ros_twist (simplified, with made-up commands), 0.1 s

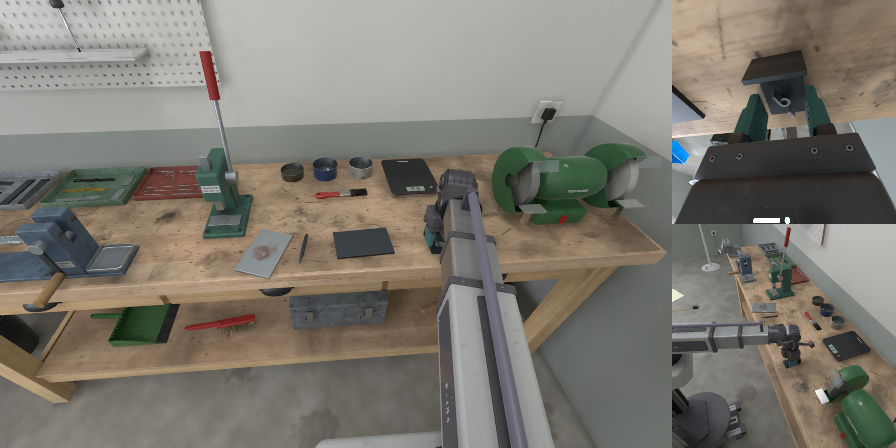R 610 -156 29, 0 0 -100, 4 -100 0, 47. Base. Camera 38 165 629, 73 -4 -68, -6 -100 0

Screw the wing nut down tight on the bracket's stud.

twist: {linear: {x: 0.000, y: 0.000, z: 0.000}, angular: {x: 0.00, y: 0.00, z: 1.04}}
gripper: {position: 0.047}
cmd_vel: {linear: {x: 0.000, y: 0.000}, angular: {z: 0.00}}
